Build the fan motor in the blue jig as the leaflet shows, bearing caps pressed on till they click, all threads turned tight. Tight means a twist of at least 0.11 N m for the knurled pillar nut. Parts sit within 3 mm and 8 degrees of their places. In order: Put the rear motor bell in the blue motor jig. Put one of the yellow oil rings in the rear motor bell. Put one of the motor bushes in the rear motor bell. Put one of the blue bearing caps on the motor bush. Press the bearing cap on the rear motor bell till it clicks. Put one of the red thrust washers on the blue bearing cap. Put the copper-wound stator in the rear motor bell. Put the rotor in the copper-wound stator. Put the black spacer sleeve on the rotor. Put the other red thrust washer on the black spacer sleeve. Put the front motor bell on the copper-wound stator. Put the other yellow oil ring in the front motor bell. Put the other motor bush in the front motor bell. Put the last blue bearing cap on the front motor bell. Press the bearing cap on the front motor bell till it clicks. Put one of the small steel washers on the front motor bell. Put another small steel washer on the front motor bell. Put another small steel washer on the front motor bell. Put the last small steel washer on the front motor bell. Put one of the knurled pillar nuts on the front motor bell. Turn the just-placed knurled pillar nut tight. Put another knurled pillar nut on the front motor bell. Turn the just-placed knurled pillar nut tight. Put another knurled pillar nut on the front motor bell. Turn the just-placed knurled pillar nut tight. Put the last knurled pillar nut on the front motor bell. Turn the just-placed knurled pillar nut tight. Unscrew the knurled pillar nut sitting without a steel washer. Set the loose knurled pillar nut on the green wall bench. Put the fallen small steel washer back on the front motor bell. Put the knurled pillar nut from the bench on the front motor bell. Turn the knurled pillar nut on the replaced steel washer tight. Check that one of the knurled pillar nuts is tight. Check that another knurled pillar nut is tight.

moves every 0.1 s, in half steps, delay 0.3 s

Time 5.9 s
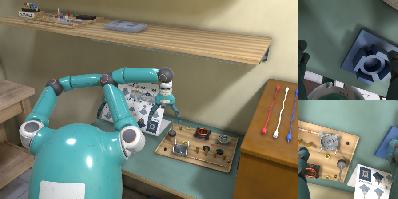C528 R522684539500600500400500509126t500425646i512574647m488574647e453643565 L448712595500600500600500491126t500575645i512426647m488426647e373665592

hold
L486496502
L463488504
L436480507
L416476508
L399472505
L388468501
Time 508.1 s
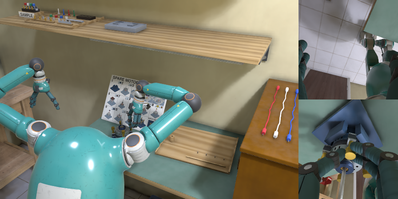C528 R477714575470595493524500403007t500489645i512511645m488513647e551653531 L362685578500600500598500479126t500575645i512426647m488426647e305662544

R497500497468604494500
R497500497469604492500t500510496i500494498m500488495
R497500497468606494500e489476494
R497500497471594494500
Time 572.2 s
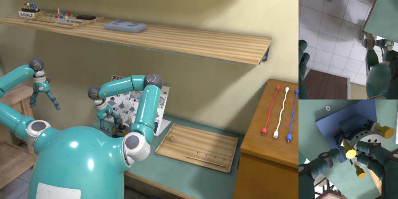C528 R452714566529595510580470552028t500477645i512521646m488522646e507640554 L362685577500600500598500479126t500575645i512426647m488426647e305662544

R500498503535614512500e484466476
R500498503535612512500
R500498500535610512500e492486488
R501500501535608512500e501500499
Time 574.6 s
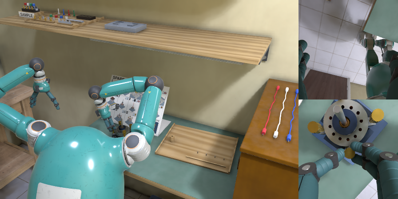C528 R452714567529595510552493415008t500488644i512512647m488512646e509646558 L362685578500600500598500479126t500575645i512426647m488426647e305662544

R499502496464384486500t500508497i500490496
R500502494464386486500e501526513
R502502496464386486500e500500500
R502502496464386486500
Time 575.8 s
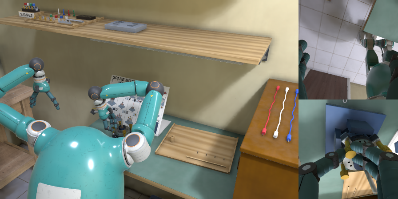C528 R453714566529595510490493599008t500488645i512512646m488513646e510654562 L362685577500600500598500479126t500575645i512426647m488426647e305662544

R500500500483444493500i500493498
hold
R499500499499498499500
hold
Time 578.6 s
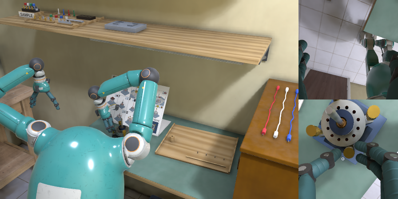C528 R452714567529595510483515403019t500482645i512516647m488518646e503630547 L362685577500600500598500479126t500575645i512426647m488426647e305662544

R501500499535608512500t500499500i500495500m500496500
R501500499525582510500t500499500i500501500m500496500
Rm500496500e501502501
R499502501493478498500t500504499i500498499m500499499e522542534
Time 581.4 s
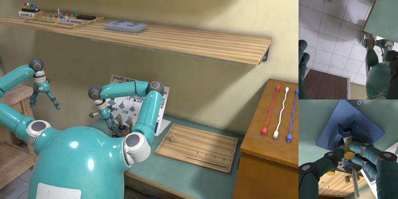C528 R453713566529595510460502592007t500486646i512509646m488512646e510655562 L362685577500600500598500479126t500575645i512426647m488426647e305662544

hold
hold
Rt500507497i500495498m500496498e499490496
R501500499501510499500t500502500i500499500m500499500e496476490
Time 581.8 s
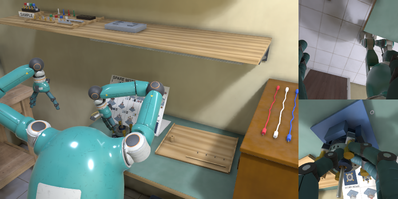C528 R453713566528595510439510578007t500486646i512508645m488511646e510654561 L362685577500600500598500479126t500575645i512426647m488426647e305662544

R500500497514550504500t500499500i500501500m500501500e495462483
R500502497528590510500t500497500i500502500m500502500
R501502499535610512500t500496499i500504500m500502499e495468483
R500502500535616512500t500495499i500508500m500503499
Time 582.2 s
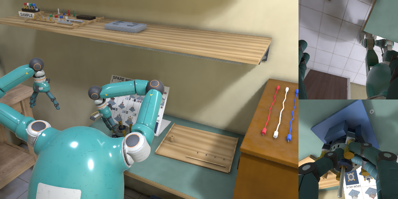C528 R452713566529595510451506587009t500485646i512508646m488513647e509649559 L362685577500600500598500479126t500575645i512426647m488426647e305662544

R500500500536616514500t500494499i500513501m500507499
R499500501536612514500t500496500i500513501m500508500
R499500501535610512500i500507501m500504500
R499500501535612512500i500501500
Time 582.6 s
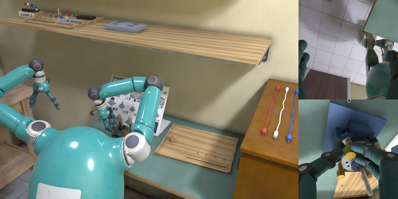C528 R452714566529595510532481593021t500480645i512516646m488518646e508643556 L362685577500600500598500479126t500575645i512426647m488426647e305662544

R500498503536614514500i500499500e490468480
R500498503536614514500
R500498503536614514500e486466475
R499500501536614514500
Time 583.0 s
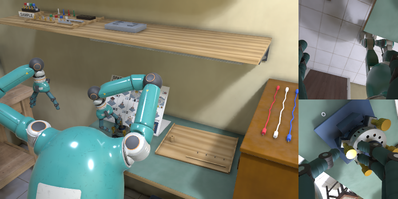C528 R452714566529595510590470531028t500477645i512522646m488523646e506638553 L362685577500600500598500479126t500575645i512426647m488426647e305662544

R500500503535610512500
R501500501533610513500e494486490
R501500501535610512500e500496497
R501500501535608512500t500502500i500499500e501502501
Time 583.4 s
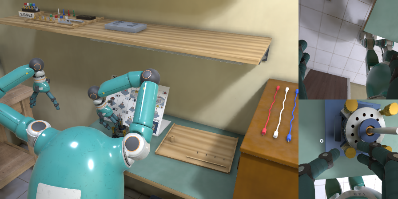C528 R452714567529595510582481447028t500477646i512522646m488523646e503631548 L362685577500600500598500479126t500575645i512426647m488426647e305662544

R501500501532606512500t500505500i500496500m500496500
R503498500533610513500t500505500e501498499
R501498499535610512500t500505500i500496501m500496501e501498499
R501500499535608512500t500505500i500496500m500496500e503502500
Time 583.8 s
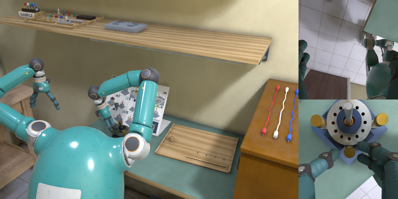C528 R452714567529595510507508401023t500480646i512520646m488521646e503630547 L362685577500600500598500479126t500575645i512426647m488426647e305662544

R501500499535610512500t500505500i500495500m500496500
R501500499533612513500t500501500i500495500m500495500
R500498497526588512500t500500499i500495500m500496500
R499500499512542505500i500498500m500495500e497496497
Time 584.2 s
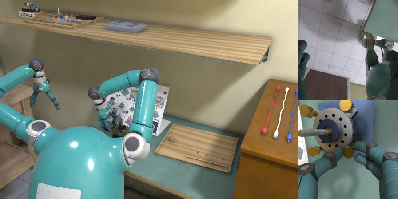C528 R453714567529595510432528432014t500485646i512515647m488516646e503630546 L362685578500600500598500479126t500575645i512426647m488426647e305662544

R499500499496484498500i500501500m500495500e518534529
R499502501479430492500t500501500m500495500e537576560
R500502503468398488500t500503499i500498499m500500499
R500500503464388486500t500507497i500494498m500498498
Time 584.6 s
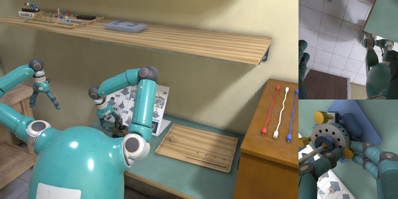C528 R453713566529595510418530451013t500482646i512513647m488512647e503630547 L362685577500600500598500479126t500575645i512426647m488426647e305662544

R500500500464386486500t500510496i500491497m500496498
R499500499465390488500t500510496i500490497m500494498e506526516
R499500499465390488500
R499502499465388488500e502524514
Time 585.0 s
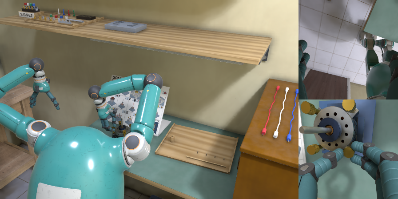C528 R452714567529595510483515403009t500485645i512512646m488510645e508642555 L362685577500600500598500479126t500575645i512426647m488426647e305662544

R499502499465386488500i500490496
R499500499465386488500
R499502499464386486500
R499502499464388486500t500503499i500491496m500497499e499526514
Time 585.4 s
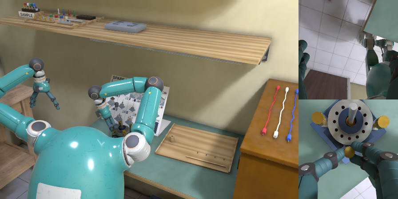C528 R452714567528595510561490421007t500487644i512513647m488509645e509647558 L362685577500600500598500479126t500575645i512426647m488426647e305662544

R499500499464386486500
R500500497465386488500t500503500e501504501
R500500497465386488500i500490496e499498499
R499500499465386488500t500505499i500489496m500495498e500500500
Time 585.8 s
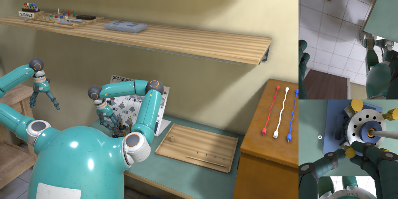C528 R452714566529595509596471499007t500487644i512513647m488510646e509654562 L362685577500600500598500479126t500575645i512426647m488426647e305662544

R500500500465388488500e500500500
R500500500465390488500t500506498i500488495m500493497e501504501
R500500500465390488500i500489496e499498499
R499500499465388488500t500507497i500490496
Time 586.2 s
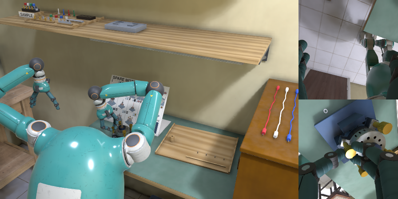C528 R453713566529595510551476583007t500487645i512512647m488510646e510653561 L362685577500600500598500479126t500575645i512426647m488426647e305662544

R499500499465386488500e497512505
R499500499464388486500e497498500
R499500499470404487500
R497502497483446493500
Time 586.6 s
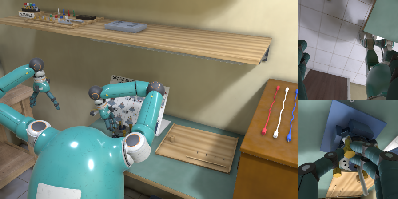C528 R453713566528595510470499595007t500486645i512511646m488509646e510655562 L362685578500600500598500479126t500575645i512426647m488426647e305662544

R499502496493482498500i500492497m500495497
hold
hold
hold
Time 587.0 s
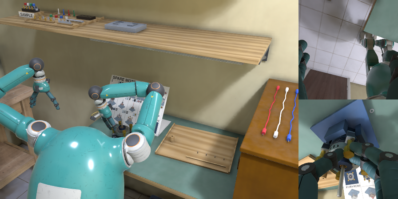C528 R453713567529595510439510579007t500485645i512510645m488509646e510656562 L362685578500600500598500479126t500575645i512426647m488426647e305662544

R499500499500500500500
hold
Rt500509496i500493498m500495498
hold
R500500500500500500500
